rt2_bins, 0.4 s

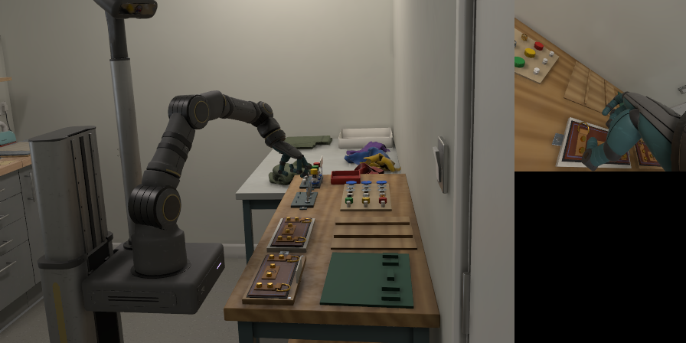R 350 393 139, 0 0 -100, 89 -45 0, 28, tips 13 11 91, 13 68 92, 6 36 62. Base. Camera 585 -1309 546, -19 96 -22, 98 19 -6

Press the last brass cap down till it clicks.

0 130 157 135 129 128 137 166 128 128 128 128 128 128 128 128 128 128 128 128
